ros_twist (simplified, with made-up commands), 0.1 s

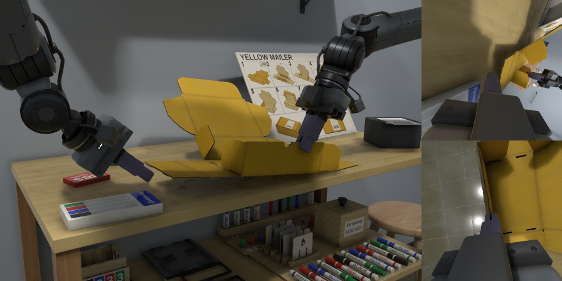R 252 -61 75, 1 49 -87, 100 0 2, 2. L 333 260 44, 0 -77 -63, -2 -63 77, 0. Base. Camera -326 535 254, 83 -52 -21, -54 -84 0

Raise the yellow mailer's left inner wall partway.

right_twist: {linear: {x: 0.000, y: 0.000, z: 0.000}, angular: {x: 0.00, y: 0.00, z: 0.00}}
right_gripper: {position: 0.000}
left_twist: {linear: {x: -0.006, y: -0.139, z: -0.043}, angular: {x: -0.06, y: 0.03, z: -0.01}}
left_gripper: {position: 0.000}
cmd_vel: {linear: {x: 0.000, y: 0.000}, angular: {z: 0.00}}
